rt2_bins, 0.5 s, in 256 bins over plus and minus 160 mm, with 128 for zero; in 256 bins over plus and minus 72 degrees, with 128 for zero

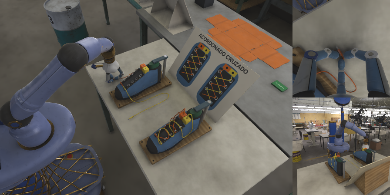R 515 165 4, 0 -1 -100, 79 61 0, 15, tips 0 -15 133, 13 8 133, -13 8 133. Base. Camera 282 -612 856, 31 53 -79, 86 -51 0

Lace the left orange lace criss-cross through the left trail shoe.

0 128 128 124 128 128 128 228 128 128 128 128 128 128 128 128 128 128 128 128
